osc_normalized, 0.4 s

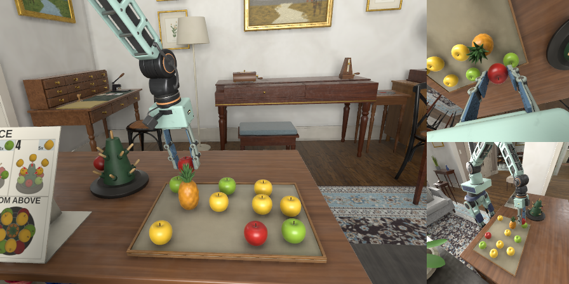R 606 -173 120, 19 -11 -97, 16 98 -8, 50. Base. Camera -77 -361 417, 93 14 -33, 14 -99 -5

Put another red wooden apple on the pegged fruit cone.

[-0.041, 0.198, 0.123, -0.057, 0.002, 0.431, 0.39, 0.000, 0.000, 0.000]
